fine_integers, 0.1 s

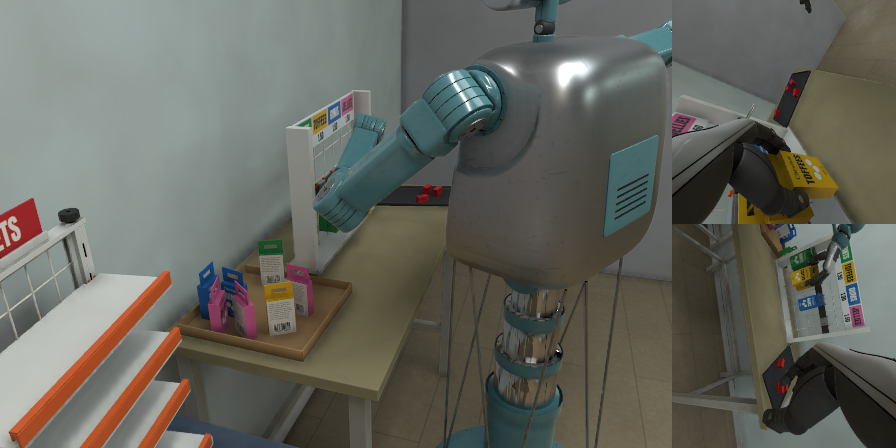R 358 -438 152, 44 -28 -85, 59 80 4, 24, tips 15 20 124, 15 74 126, 6 43 74. L 504 41 177, 28 16 -95, -50 87 0, 54, tips 16 -11 124, 24 -80 125, 7 -81 125. Base. Camera -557 990 703, 71 -57 -40, -64 -77 -4
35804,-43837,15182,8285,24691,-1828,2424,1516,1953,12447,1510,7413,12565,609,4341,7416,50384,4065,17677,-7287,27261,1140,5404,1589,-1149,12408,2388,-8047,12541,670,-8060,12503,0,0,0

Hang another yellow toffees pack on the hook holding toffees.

35790,-43829,15184,8285,24692,-1831,2426,1568,1907,12444,1510,7423,12558,602,4335,7419,51943,4930,17679,-7286,27244,1132,3940,1543,-1558,12460,2372,-7793,12532,662,-7863,12499,7,-13,0
